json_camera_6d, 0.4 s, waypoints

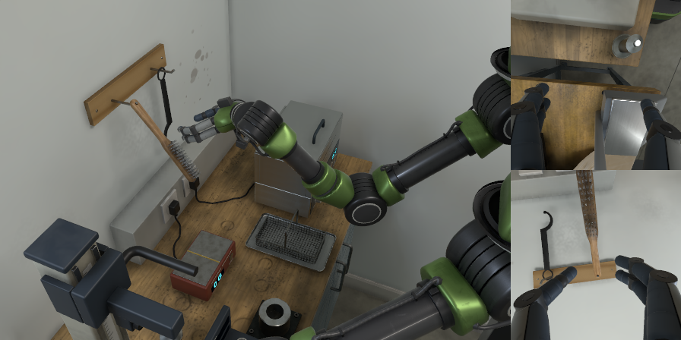R -154 -110 1136, -85 13 52, -36 58 -73, 55, tips 0 -36 146, 12 35 147, -12 35 146. L -235 611 760, 0 75 66, 92 26 -30, 126, tips 0 75 145, 12 -74 147, -12 -74 147. Camera 1166, 0 -75 -66
{"right": {"position": [-0.154, -0.110, 1.136], "rotation": [0.395, 0.803, 0.446, -0.358, 0.582, -0.731], "gripper": 0.055, "thumb": [0.000, -0.036, 0.146], "index": [0.012, 0.035, 0.147], "middle": [-0.012, 0.035, 0.146]}, "left": {"position": [-0.235, 0.611, 0.760], "rotation": [0.400, -0.607, 0.687, 0.916, 0.263, -0.302], "gripper": 0.126, "thumb": [0.000, 0.075, 0.145], "index": [0.012, -0.074, 0.147], "middle": [-0.012, -0.074, 0.147]}}

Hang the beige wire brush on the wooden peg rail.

{"done": true}
